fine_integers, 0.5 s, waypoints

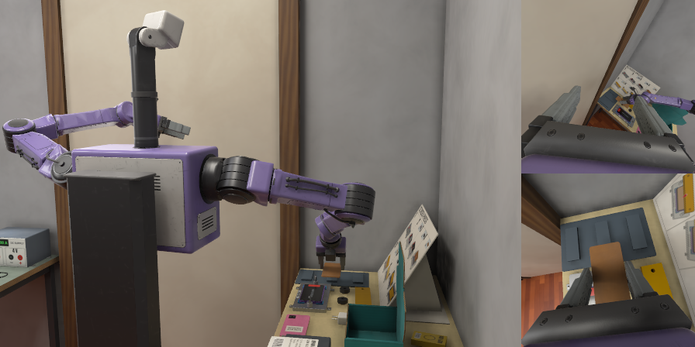R 575 -372 889, 57 8 -82, 14 -99 0, 59. L 532 151 1332, 54 -78 -32, -77 -61 20, 94. Base. Camera -1095 -721 1446, 93 34 -14, 34 -94 -1
57516,-37169,88899,-29485,-2106,-9413,5911,53242,15054,133184,19833,-7864,12672,9400,0,0,0

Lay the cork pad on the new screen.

48941,-32807,86699,-29539,-2132,-9098,5518,53213,14985,133102,19845,-7866,12678,9400,-1,0,3
